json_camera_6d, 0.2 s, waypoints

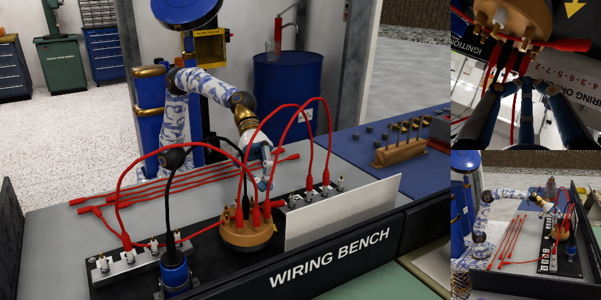R 94 82 796, 18 83 -53, 98 -19 5, 2, tips 0 -7 148, 3 7 147, 11 -5 137. Base. Camera 592, -4 -89 -45
{"arm": {"position": [0.094, 0.082, 0.796], "rotation": [0.059, 0.529, 0.846, 0.982, -0.185, 0.047], "gripper": 0.002, "thumb": [0.000, -0.007, 0.148], "index": [0.003, 0.007, 0.147], "middle": [0.011, -0.005, 0.137]}, "base": [0.000, 0.000, 0.000]}

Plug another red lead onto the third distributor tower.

{"arm": {"position": [0.092, 0.071, 0.800], "rotation": [0.084, 0.514, 0.853, 0.977, -0.213, 0.032], "gripper": 0.000, "thumb": [0.000, -0.011, 0.146], "index": [0.008, 0.006, 0.146], "middle": [-0.009, 0.005, 0.146]}, "base": [0.000, 0.000, 0.000]}
